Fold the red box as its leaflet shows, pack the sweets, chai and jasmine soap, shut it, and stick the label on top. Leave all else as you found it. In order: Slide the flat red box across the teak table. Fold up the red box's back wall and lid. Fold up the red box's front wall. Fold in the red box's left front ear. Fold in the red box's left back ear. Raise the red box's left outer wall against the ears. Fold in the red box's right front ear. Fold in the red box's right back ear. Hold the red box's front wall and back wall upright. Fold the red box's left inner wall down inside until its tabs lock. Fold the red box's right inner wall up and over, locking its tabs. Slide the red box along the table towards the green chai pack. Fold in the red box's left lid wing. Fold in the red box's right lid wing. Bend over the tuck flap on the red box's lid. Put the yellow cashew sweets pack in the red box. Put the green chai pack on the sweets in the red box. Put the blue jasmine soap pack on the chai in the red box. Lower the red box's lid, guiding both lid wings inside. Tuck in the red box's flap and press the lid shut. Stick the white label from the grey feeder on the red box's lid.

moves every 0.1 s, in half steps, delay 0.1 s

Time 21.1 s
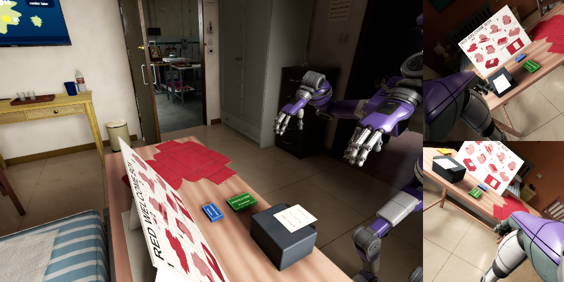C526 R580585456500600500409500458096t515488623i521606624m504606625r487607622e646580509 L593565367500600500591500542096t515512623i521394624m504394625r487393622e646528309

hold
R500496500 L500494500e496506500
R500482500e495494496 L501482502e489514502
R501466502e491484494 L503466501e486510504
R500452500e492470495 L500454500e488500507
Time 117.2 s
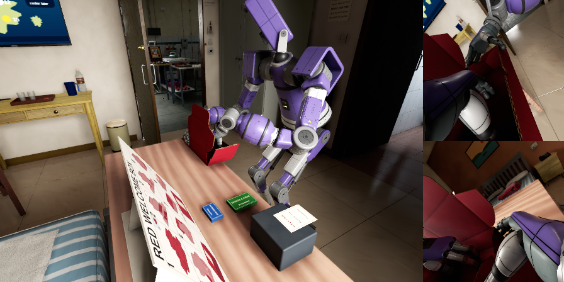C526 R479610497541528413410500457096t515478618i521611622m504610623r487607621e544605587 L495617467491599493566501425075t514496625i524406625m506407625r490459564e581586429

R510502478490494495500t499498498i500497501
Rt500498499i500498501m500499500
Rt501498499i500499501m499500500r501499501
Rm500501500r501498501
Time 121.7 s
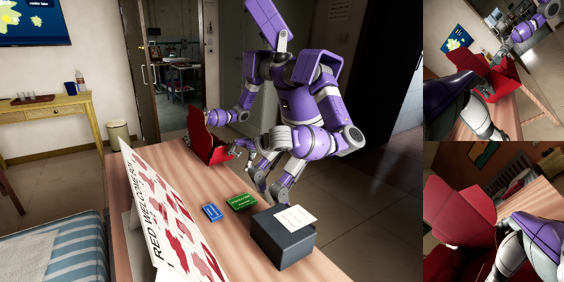C526 R480610494544523413411500455096t516477617i521612621m504610624r488610621e544606584 L520604426467593518556534425080t515501625i524406625m506406625r490460566e615582418

Rt496507502i500491503m500492501r500490503
Rt495509503i500490504m500491501r500489503
hold
Rt495510503r501488503
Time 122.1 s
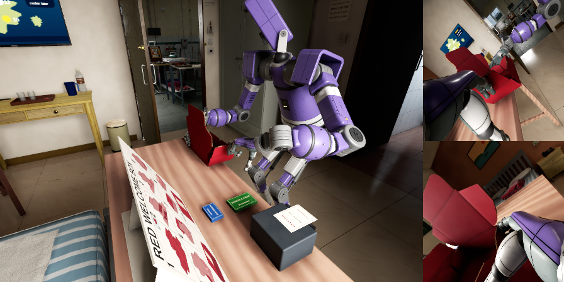C526 R480610494544523413411500455096t517477617i521612621m505610623r487610621e544606584 L520604427467593518556534425080t515501625i524406625m506406625r490460566e615581418

Rt496508502i500492502m500493501r501490503 Lt500498500i500502500m500503500
Rt496507502i500494502m500494501r500492502 Lt500492500i500508500m500509500
Rt497506501m500495501 Lt500489500i500512500m500512500
Rt496508502i500493503m499493501r500489503 Lt500489500i500512500m500512500
Rt496509502i500491503m499492501 Lt500490500i500505500m500505500
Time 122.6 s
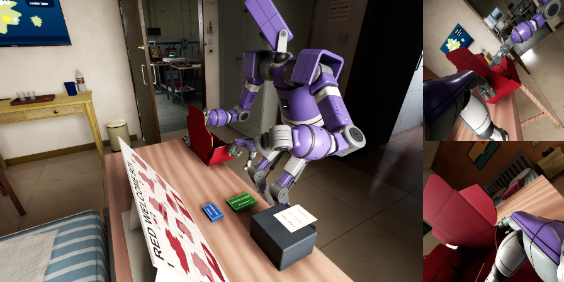C526 R480610494544523413411500455096t516477617i521612621m505610623r488610621e544606584 L520604427467593518556534425064t515494625i524414625m506414625r490460566e615581418

Rt495509503m500491502r500488503 Lt500497500i500505500m500505500
Rr501487503 Lt500498500i500503500
Rt495510503m500490502 Lt500497500m500502500r500499500
Rm500491502 Lt501483497i499508499m500507498r500499498
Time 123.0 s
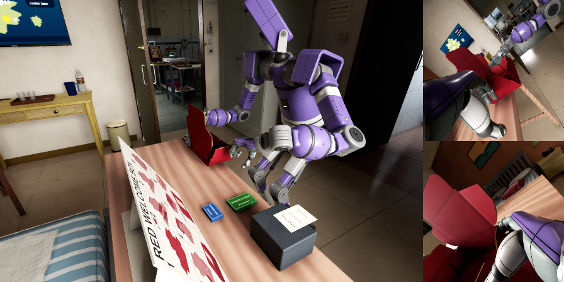C526 R480610494544523413411500455096t516477617i521611621m504610624r488610621e544606584 L520604427467593518556534425049t515486625i524422626m506422625r490460566e615581418

Lt500498500i500502500m500501500r500499500
Rt496509503i500493503m500492502r500489503 L498498501i500498500m500498501
L491490515r500500501
Rt496508502m500493501r500490503 L480480529t500503500
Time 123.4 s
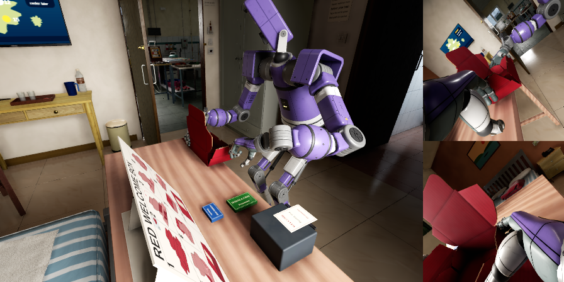C526 R480610494544523413411500455096t516476617i521611621m505610624r488609621e544606584 L520604427467593518557534425041t515480624i523425625m506424625r490459566e615581418

Rt496507502i500493503m500494501r500492502 L477476538
Rt497505501i500494502m499496500 L477476538t500501500
Rt497504501i500494502r500493502 L477478538
Rt497503500 L476478541
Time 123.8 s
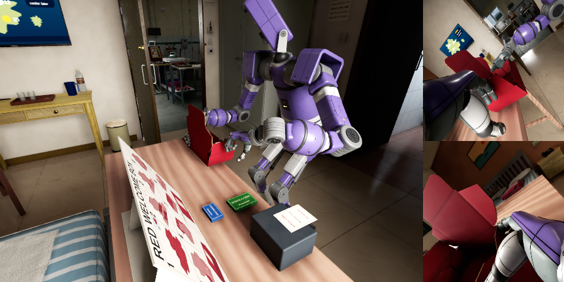C526 R480610494544523413411500455096t516477617i521612621m504610624r488610621e545606584 L516599434468593518557534425046t515483624i523423625m506423626r490459566e612582418

Rt496504501r500491503 L477482543
Rt495508502i500490503m500492501r500489503 L479486542
Rt495509503i500489504m500491502r500488503 L486492527m501499500
Rt495510503
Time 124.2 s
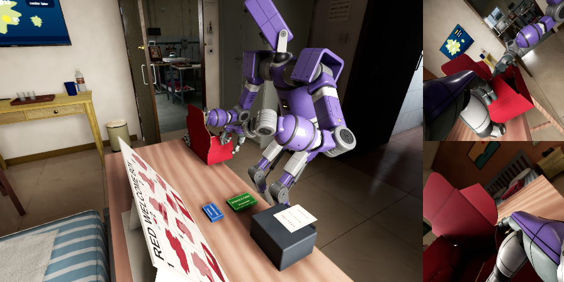C526 R480610494544523413411500455096t516477617i521612621m504610623r487610621e544606584 L511595442468593518557534425046t515484625i523423625m506424625r490459566e607583419

Rr501488503
Ri500491503 L500500500m500498500
L499500503m500497500
Rt497509503i500492503r500488503 L492500514502508496500
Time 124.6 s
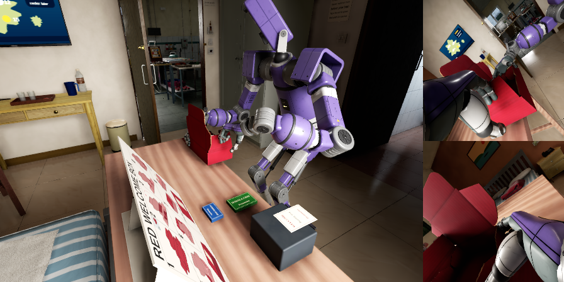C526 R480610494544522413411500455096t516477617i521611621m504610624r488610621e544606584 L511595443467593518557534425045t515484625i523423625m507424625r490459566e606583419

L484502527505516492500
Rt497508503 L479506534506516494500m500497500
Rt497508502i500493502m500493501r500489503 L481510538
Rt498507502m500494501r500490503 L483516537i501494501
